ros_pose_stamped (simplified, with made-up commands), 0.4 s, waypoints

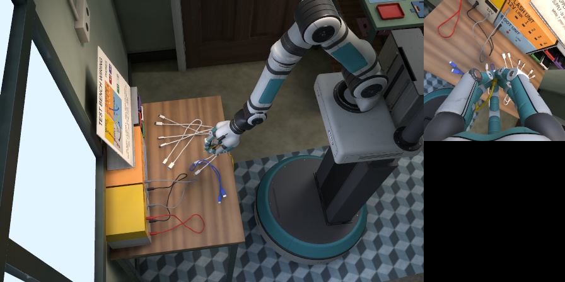R 559 41 1008, 59 4 -80, -18 -97 -19, 5, tips 0 -11 146, 12 -4 146, 7 9 146, -6 8 146, -9 -2 146. Base. Camera 628 781 2360, -5 -49 -87, -99 11 0
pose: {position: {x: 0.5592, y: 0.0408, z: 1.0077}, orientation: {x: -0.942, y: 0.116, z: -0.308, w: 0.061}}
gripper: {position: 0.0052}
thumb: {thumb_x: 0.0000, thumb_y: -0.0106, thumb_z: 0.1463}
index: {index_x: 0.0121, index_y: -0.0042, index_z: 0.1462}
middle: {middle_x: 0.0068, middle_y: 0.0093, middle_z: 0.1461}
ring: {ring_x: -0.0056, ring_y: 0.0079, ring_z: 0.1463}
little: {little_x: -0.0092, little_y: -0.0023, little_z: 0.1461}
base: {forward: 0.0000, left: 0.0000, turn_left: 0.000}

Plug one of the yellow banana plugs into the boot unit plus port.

pose: {position: {x: 0.6663, y: 0.0423, z: 0.9184}, orientation: {x: -0.873, y: 0.119, z: -0.466, w: 0.081}}
gripper: {position: 0.0000}
thumb: {thumb_x: 0.0000, thumb_y: 0.0020, thumb_z: 0.1389}
index: {index_x: -0.0042, index_y: 0.0022, index_z: 0.1356}
middle: {middle_x: -0.0035, middle_y: -0.0052, middle_z: 0.1351}
ring: {ring_x: 0.0052, ring_y: -0.0071, ring_z: 0.1344}
little: {little_x: 0.0078, little_y: 0.0023, little_z: 0.1344}
base: {forward: 0.0002, left: 0.0000, turn_left: 0.000}
